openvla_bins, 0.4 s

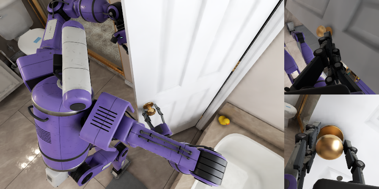R 49 89 1002, -39 -81 45, 86 -49 -14, 58. L -26 -185 941, 37 81 45, 77 0 -64, 0. Camera 1868, -3 -49 -87

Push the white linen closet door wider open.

128 129 127 128 128 128 167 129 129 127 127 128 128 0
